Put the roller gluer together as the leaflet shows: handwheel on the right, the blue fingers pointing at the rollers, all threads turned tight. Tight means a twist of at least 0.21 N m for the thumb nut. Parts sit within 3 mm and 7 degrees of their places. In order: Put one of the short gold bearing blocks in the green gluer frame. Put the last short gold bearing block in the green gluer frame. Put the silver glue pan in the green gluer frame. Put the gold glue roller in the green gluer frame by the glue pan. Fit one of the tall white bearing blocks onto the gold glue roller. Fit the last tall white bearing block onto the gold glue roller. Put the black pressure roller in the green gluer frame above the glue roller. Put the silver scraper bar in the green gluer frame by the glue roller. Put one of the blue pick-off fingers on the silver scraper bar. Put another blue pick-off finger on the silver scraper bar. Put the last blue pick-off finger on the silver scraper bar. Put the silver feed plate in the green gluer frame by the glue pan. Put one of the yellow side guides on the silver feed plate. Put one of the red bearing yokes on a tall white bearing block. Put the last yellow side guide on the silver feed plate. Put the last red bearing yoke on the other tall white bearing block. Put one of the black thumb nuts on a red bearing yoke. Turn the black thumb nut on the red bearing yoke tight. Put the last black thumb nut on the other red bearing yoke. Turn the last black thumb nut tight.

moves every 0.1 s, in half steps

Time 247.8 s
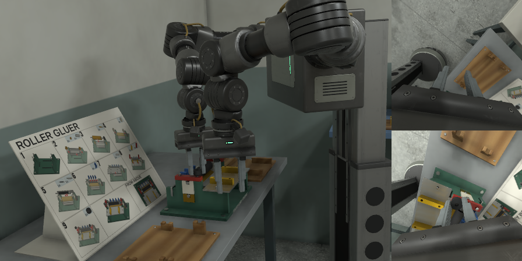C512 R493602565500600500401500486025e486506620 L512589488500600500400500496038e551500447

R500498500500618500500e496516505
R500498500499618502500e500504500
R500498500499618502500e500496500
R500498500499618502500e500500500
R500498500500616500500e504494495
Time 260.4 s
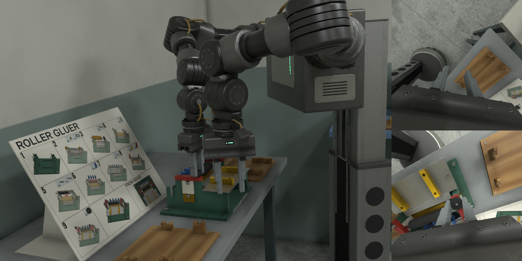C512 R493602565500600500437500422026e487503618 L512589488500600500400500496038e551500447

R500498500500612500500
R500498500500612500500
R500498500500614500500
R500498500499614502500e496510505
R500498500499612502500
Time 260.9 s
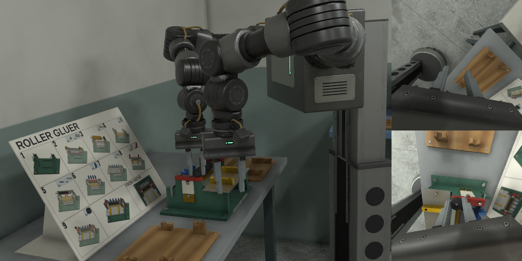C512 R493602565500600500401500516026e486509620 L512589488500600500400500496038e551500447

R500498500500612500500e500496500
R500498500500614500500
R500498500500614500500e501492498
R500498500500614500500e501490498
R500498500502614501500e501492496
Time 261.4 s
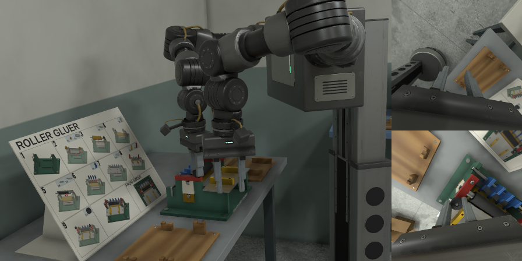C512 R493602565500600500465500594026e486509620 L512589488500600500400500496038e551500447

R500498500502612501500e501502498
R502498501502614501500e501498498
R502498501502614501500e501494496
R502498501502614501500e501494496
R502498501500612500500e500496500
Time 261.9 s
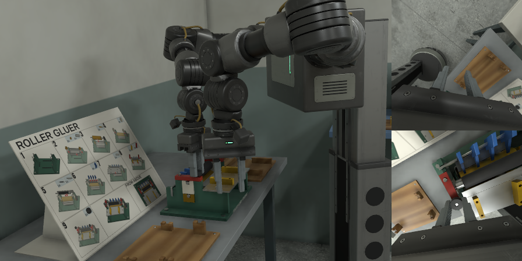C512 R493603565500600500565500576026e486509620 L512589488500600500400500496038e551500447

R502498501500614500500e499502502
R502498501500612500500e499502502
R502498501500614500500e499502502
R502498501500614500500e500498500
R500496500500612500500e499502502
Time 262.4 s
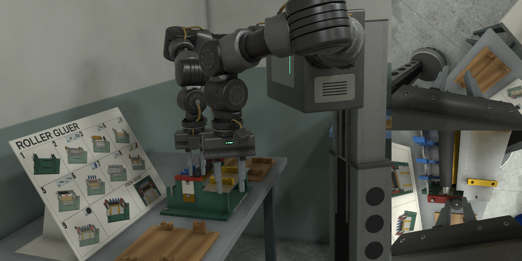C512 R493603565500600500598500482026e485509620 L512589488500600500400500496038e551500447

R500496500500612500500e499506502
R500496500500616500500e499504502
R500496500500610500500
R500496500500570500500e499504502
R500496500500528500500
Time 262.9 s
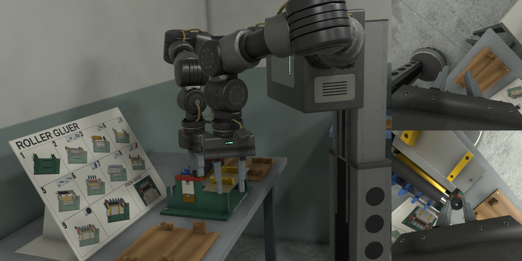C512 R493603565500600500552499415026e485512621 L512589488500600500400500496038e551500447

hold
hold
R500496500500498500510
R500496500500498500509
hold
hold
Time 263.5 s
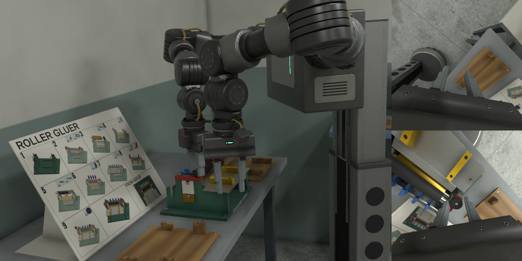C512 R493602565500600499552499415036e485511621 L512589488500600500400500496038e551500447

R501502503500496500500
R501502503500462500500
R502500501500420500500
R500498500500398500500
R500500500500394500500e509470488
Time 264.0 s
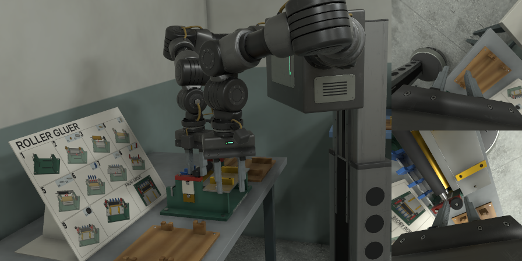C512 R493602565500600500586499449035e486508620 L512589488500600500400500496038e551501447

R502500501500396500500
R502500501500396500500
R499500502500394500500
R499500502500394500500
R500498500500396500500e508482490
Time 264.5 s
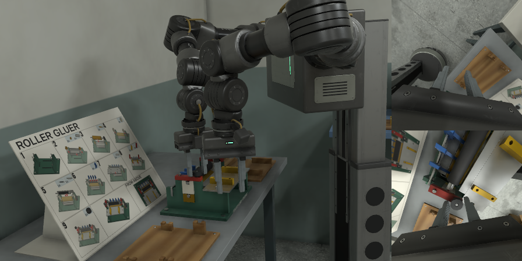C512 R493603565500600500590500543035e488501618 L512589488500600500400500496038e551500447

R500498500500394500500
R500500500500394500500e500500500
R499500502500394500500e497510503
R499500502500396500500
R500500500500396500500e500498500
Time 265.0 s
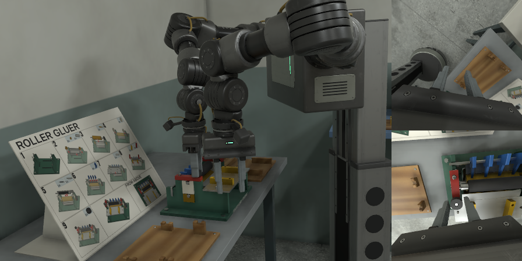C512 R493602565500600501514499599035e489500617 L512589488500600500400500496038e551500447

R500500500500396500500
R500500500500394500500e496504505
R500500500500394500500
R500500500500394500500e499502502
R499500502500394500500
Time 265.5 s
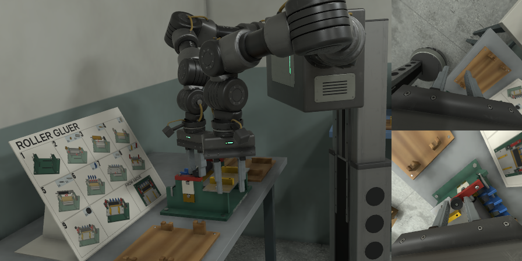C512 R493603565499600500426499567035e489500616 L512589488500600500400500496038e551500447

R499500502500396500500e499498502
R500498500500394500500e500498500
R502500501501394498500e497506503
R500500500500394500500
R500500500498398499500e499500502
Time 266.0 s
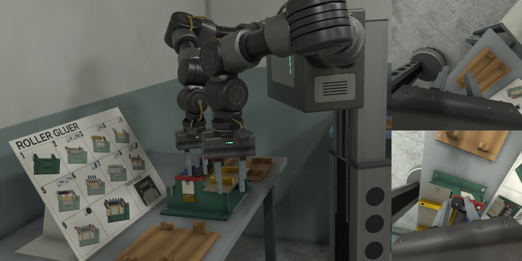C512 R493603565499600500403499476035e489499617 L512589488500600500400500496038e551500447

R500500500500432500500
hold
R500498500500496500500
R502500501500500500481
hold
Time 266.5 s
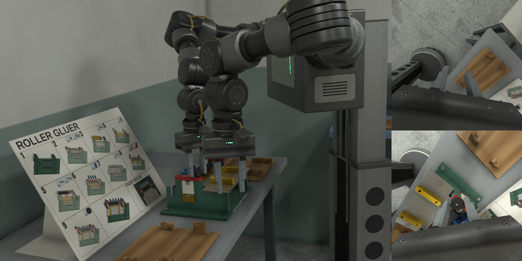C512 R493603565499600500415499448035e489499617 L512589488500600500400500496038e551500447

R499500502
hold
R499500502500506500500
R499500502500540500500
R500500500500582500500
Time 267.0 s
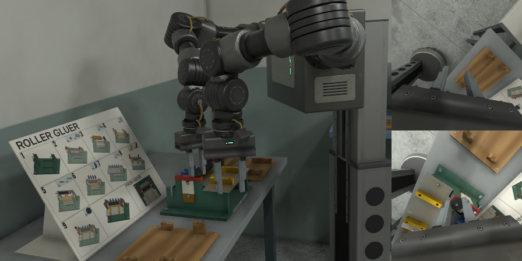C512 R493603565499600500406499466026e488500617 L512589488500600500400500496038e551500447

R500500500500602500500
R500498500500606500500
R499498502500608500500
R499498502500606500500
R502498501500606500500
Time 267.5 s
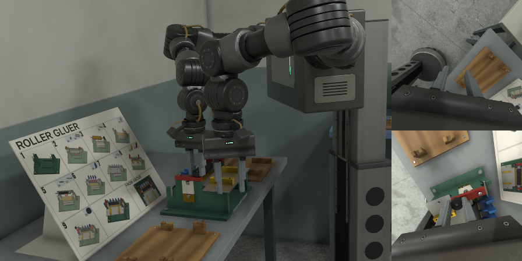C512 R493603565500600500420500560025e486508620 L512589488500600500400500496038e551500447

R502498501499608502500e500510500
R502498501499608502500e500502500
R502498501500608500500e500494500
R502498501500606500500e500498500
R502498501500606500500e500498500
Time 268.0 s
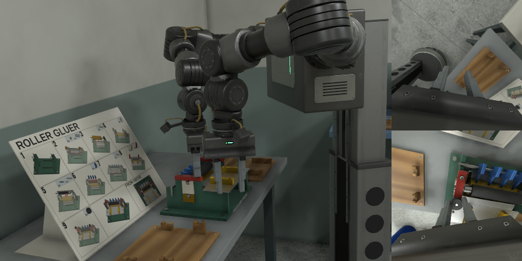C512 R493603565500600500507500600025e486510620 L512589488500600500400500496038e551500447

R502498501500608500500e500502500
R502498501500608500500e500494500
R502498501500606500500
R502498501500606500500e499500502
R502498501500588500500
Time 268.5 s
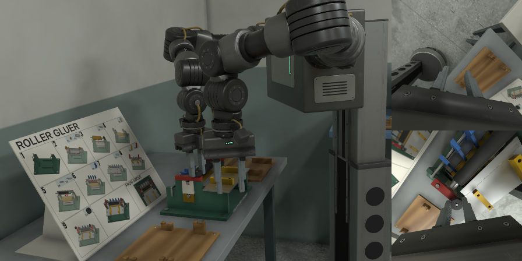C512 R493603565500600500586500550025e485510620 L512589488500600500400500496038e551500447

R502498501500566500500e500498500
R502498501500556500500e503494497
R502498501500554500500e504490495
R502498501500554500500
R500498500500550500500
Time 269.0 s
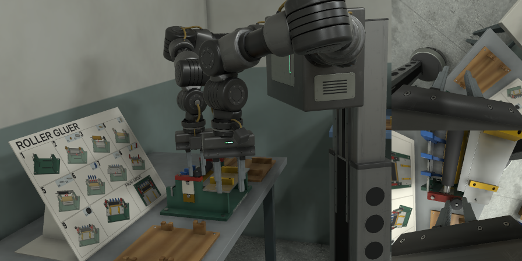C512 R493603565500600500600500500025e485509620 L512589488500600500400500496038e551500447

R500498500500534500500
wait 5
R500496500
hold
hold
R500496500500534500500e504482495
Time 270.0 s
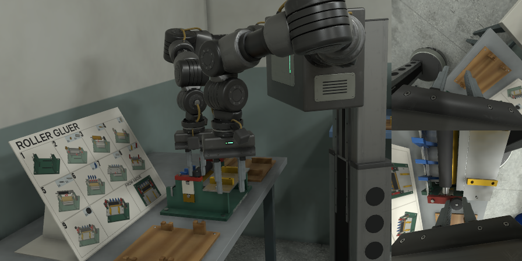C512 R493603565501600500600499490025e485511621 L512589488500600500400500496038e551500447

R500496500500562500500
R500496500500546500500
R500496500500520500500
hold
hold
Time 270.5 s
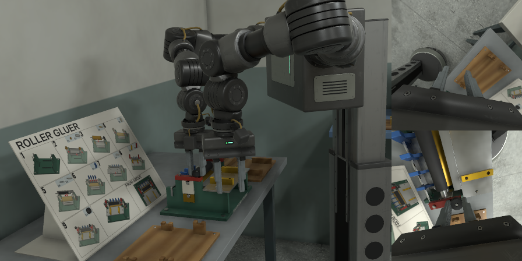C512 R493603565501600500592499462026e485510620 L512589488500600500400500496038e551500447

R500496500500502500510
hold
hold
hold
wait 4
R502502501
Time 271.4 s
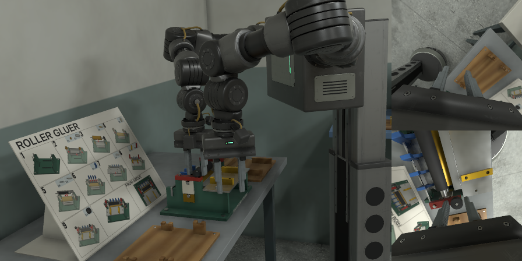C512 R493602565501600500592499461036e485510621 L512589488500600500400500496038e551500447

hold
hold
hold
R499480502
R499460504500498500500
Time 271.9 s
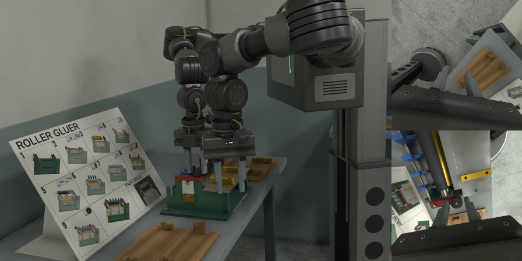C512 R493600565501600500592499461036e485509621 L512589488500600500400500496038e551500447

R492450516500490500500e498442516
R484454530500480500510e497434526
R474468548500470500500e488454545
R466486562500460500500e480474559
R454498583500448500500e477480573
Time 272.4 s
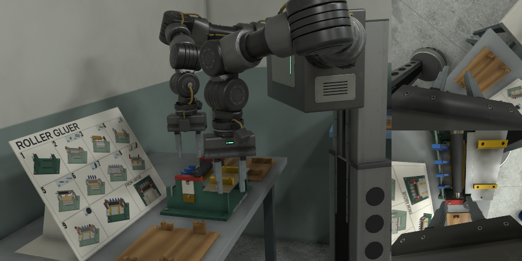C512 R487592577500600500599500487046e483497630 L512589488500600500400500496038e551500447

R444502599500436500500e478476588
R441504608500430500500e481476596
R439502612500426500500
R438502614500424500500
R438502614500426500500
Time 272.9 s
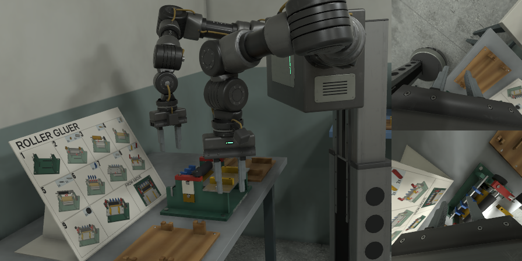C512 R471593606500600500586500551046e479491656 L512589488500600500400500496038e551500447

R438502616500426500500e504482587
R438502616500424500500e507490586
R438500614500424500500e506510592
R438502616500424500500e508522593
R438504616500424500500e511526585
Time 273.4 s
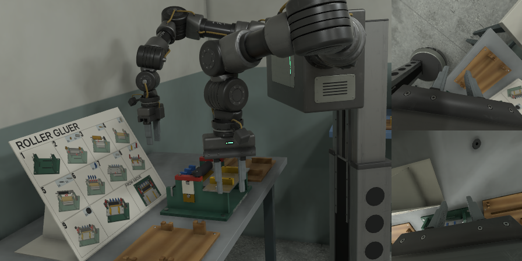C512 R454593637501600500533500595046e480491681 L512589488500600500400500496038e551500447

R437504613500424500500e514526578
R442504604499428502500e513524562
R447510598501434503500e511528551
R453528587501442503500e506532534
R460548573500450500500e501548522
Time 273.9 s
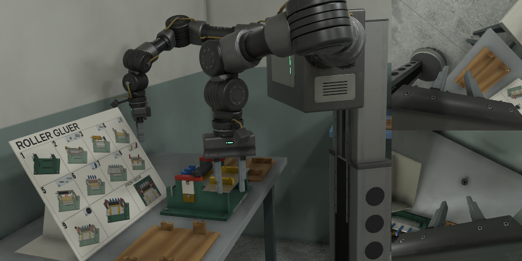C512 R440598664500600500473500596046e484499697 L512589488500600500400500496038e551500447

R470570553500464500500
R482586532500478500500
R493592514e493570491
R497584501501496503500e496572492
R501564496e498552493
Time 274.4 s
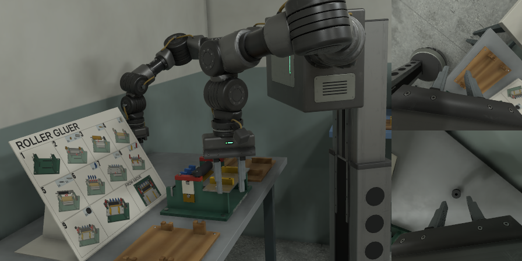C512 R437619670501600500459500591046e482516697 L512589488500600500400500496038e551500447

R501540496e500528494
R501518498
hold
R500500500
hold
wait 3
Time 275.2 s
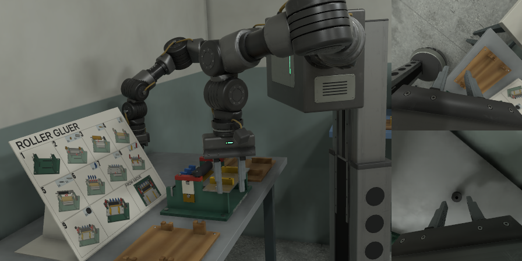C512 R437623670500600500459500591046e482520696 L512589488500600500400500496038e551500447

R500516500500494500500
R497534501498488499500
R497540501498490499500
R498532499
R501520498
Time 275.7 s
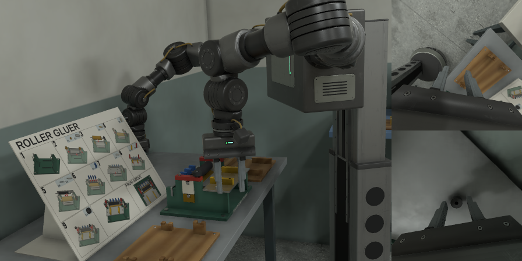C512 R436630670501600499454501589046e481525693 L512589488500600500400500496038e551500447

R502506501
hold
hold
hold
R500500500500500500470
hold
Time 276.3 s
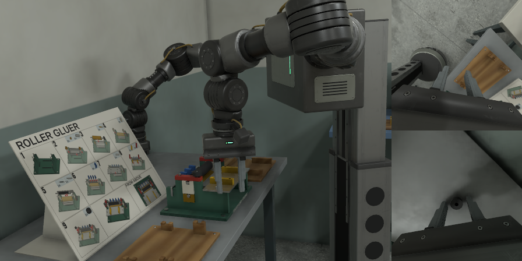C512 R437631670500600499454501589046e482525693 L512589488500600500400500496038e551500447

hold
hold
hold
hold
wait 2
R500480500
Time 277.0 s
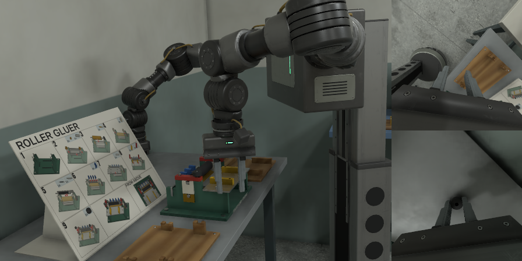C512 R437631670500600499454501589026e482525693 L512589488500600500400500496038e551500447

R503460497500496500500
R515446488500488500500
R530444477500478500500
R546452468500464500500
R559462456500452500500
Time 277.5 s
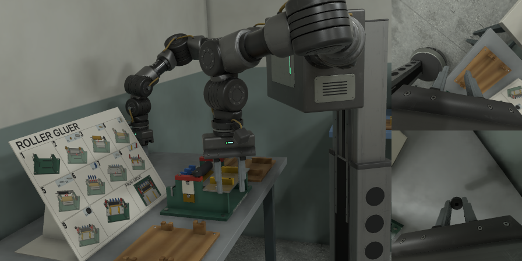C512 R441620667500600499444500583026e483515698 L512589488500600500400500496038e551500447

R575464442501442498500
R587460432501432498500e498454493
R596458427501424498500e496452483
R601456424501422498500e492456469
R601456424501424498500e490462458
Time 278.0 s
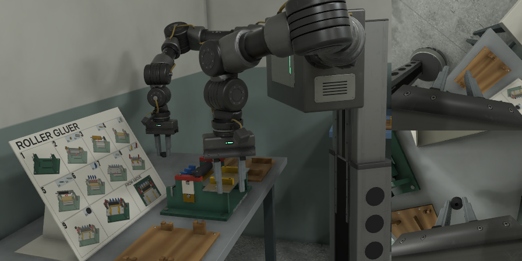C512 R465608648499600500404499529026e482504695 L512589488500600500400500496038e551500447

R599456424499422497500e489460445
R598458426499422497500
R599456424501422498500
R596458425501424498500
R594458426501426498500
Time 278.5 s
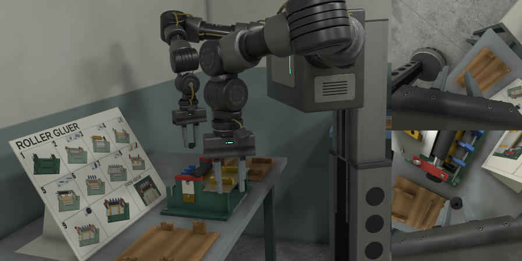C512 R491596627500600500409500458026e479494677 L512589488500600500400500496038e551500447

R583464437501436498500
R568474450501448498500e504472420
R553494460499458497500e504490433
R539514470498470499500
R521528482498482499500
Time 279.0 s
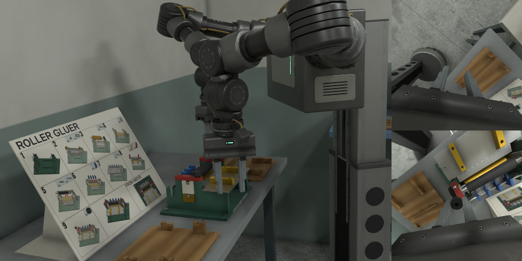C512 R508592614500600500437500422026e479490656 L512589488500600500400500496038e551500447

R507530494
R503520499
hold
hold
hold
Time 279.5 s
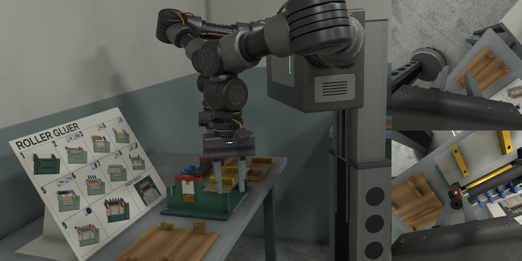C512 R510597613501600500439500420026e478494654 L512589488500600500400500496038e551500447

hold
hold
hold
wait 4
R501500498
R505502498
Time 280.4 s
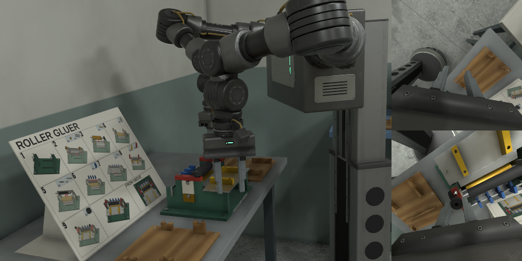C512 R509596613501600500439500421026e478494654 L512589488500600500400500496038e551500447

R508504495
R509504493
R509502493
R507504494
R503508497
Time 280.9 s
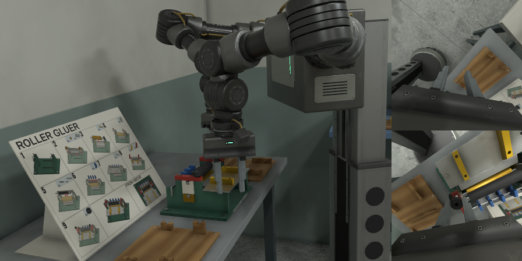C512 R512598611500600500439500421026e478495651 L512589488500600500400500496038e551500447

R502510501
R501512503
R499512502
R500512500
R500510500
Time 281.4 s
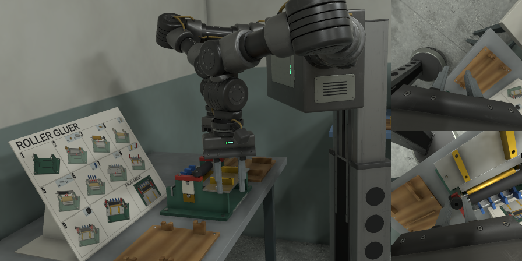C512 R512601611501600500439500421026e478498650 L512589488500600500400500496038e551500447

R500508500
hold
hold
R500502500500512500500
R500502500499548502500
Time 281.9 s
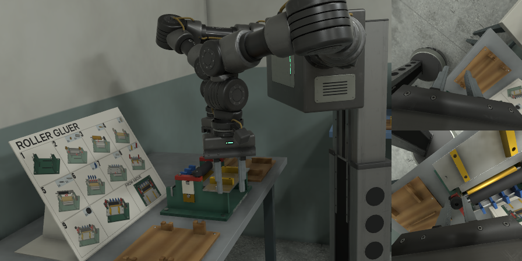C512 R512601611500600500433500426026e478499650 L512589488500600500400500496038e551500447

R500502500499582502500
R500502500500598500500
R500502500500600500500
R498500499500600500500
R498502499500600500500
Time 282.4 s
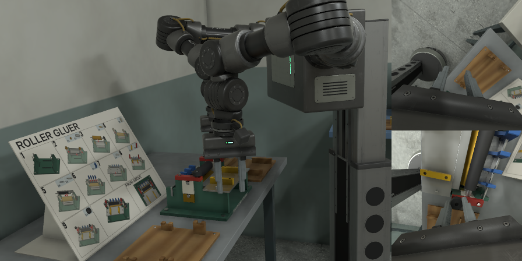C512 R512601611500600500400500505026e477500650 L512589488500600500400500496038e551500447

R498502499500600500500
R498502499500600500500
R498502499500602500500
R497500501500600500500
R497502501500600500500
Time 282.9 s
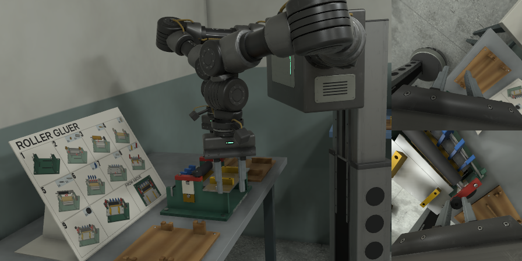C512 R512601611500600500444500583026e477501651 L512589488500600500400500496038e551500447

R497502501500600500500
R497500501500600500500
R497502501502600501500
R497502501502602501500
R497502501500600500500
